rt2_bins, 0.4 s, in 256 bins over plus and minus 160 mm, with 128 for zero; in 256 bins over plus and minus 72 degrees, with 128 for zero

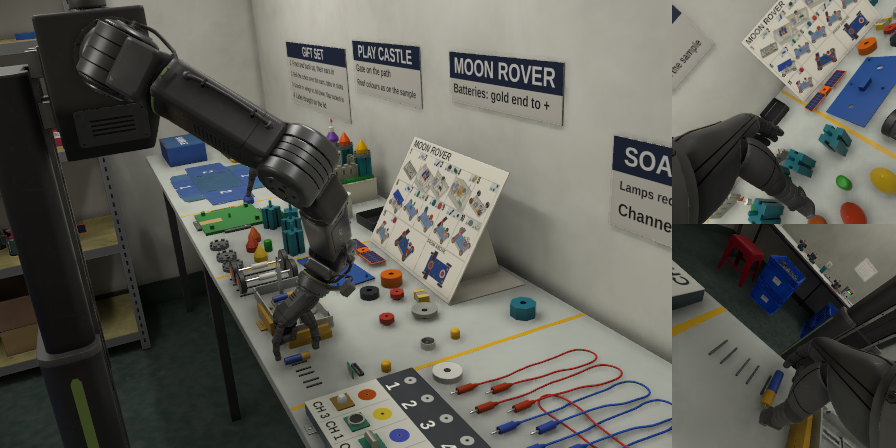R 279 -219 826, 1 0 -100, -100 1 -1, 41, tips 12 3 105, 13 76 105, 5 36 62, -8 34 55, -18 33 50. L 410 357 962, 0 0 -100, -98 18 0, 81, tips 13 10 103, 18 -89 104, 3 -90 105, -11 -90 102, -24 -88 86. Base. Camera 10 -1221 1451, 33 88 -35, 92 -38 -9

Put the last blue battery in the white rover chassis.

0 127 128 123 128 128 128 155 128 132 128 129 122 128 128 128 128 128 128 128 128 128 128 128 128 128 128 128 128 0 128 128 128 128 128 128 128 128 128 128 128 128 128 128 128 128 128 128
